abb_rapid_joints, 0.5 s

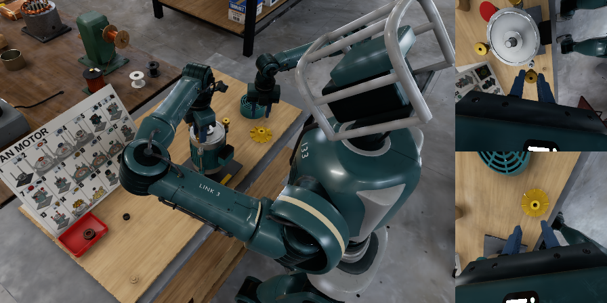R joints 96 62 -105 116 -93 80 -68, 405 -269 144, 1 0 -100, -85 -53 -1, 39. L joints 109 21 -98 96 -73 87 139, 436 37 269, 1 0 -100, -91 42 -1, 25. Torso joints 418. Base. Camera -4 547 979, 36 -54 -76, -81 -58 3
T_ROB_R: MoveAbsJ [95.6,62.3,-104.6,116.0,-92.5,80.0,-68.1], vmax, fine, tool0;
T_ROB_R: g_MoveTo 39.5;
T_ROB_L: MoveAbsJ [108.9,20.6,-98.0,96.0,-73.1,87.1,138.6], vmax, fine, tool0;
T_ROB_L: g_MoveTo 24.8;
Set_torso [417.6];
Set_base [0.0,0.0,0.0];

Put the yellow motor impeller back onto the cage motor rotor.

T_ROB_R: MoveAbsJ [90.6,63.4,-111.2,112.9,-98.5,71.1,-106.1], vmax, fine, tool0;
T_ROB_L: MoveAbsJ [109.0,20.6,-97.8,95.9,-72.9,87.3,138.5], vmax, fine, tool0;
T_ROB_L: g_MoveTo 0.0;
Set_torso [415.8];
Set_base [-0.1,0.1,0.0];
